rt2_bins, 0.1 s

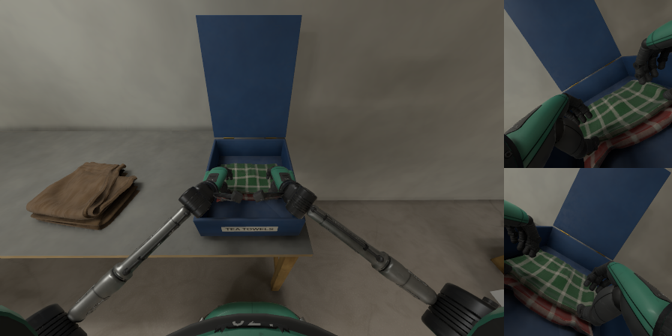R 512 -67 88, 39 19 -90, 92 2 40, 35, tips 15 22 125, 21 72 125, 4 72 125, -12 72 122, -28 74 109. L 514 89 82, 38 -19 -91, -92 3 -39, 35, tips 15 -22 124, 21 -72 125, 4 -72 125, -13 -73 122, -27 -74 110. Base. Head 0 42. Camera 108 0 577, 70 0 -71, 0 -100 0

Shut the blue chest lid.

0 128 128 144 128 127 128 154 128 126 128 128 129 128 128 129 128 128 129 128 128 131 128 128 128 140 128 126 128 154 128 130 128 128 127 128 128 127 128 128 127 128 128 127 128 128 128 128 128 128
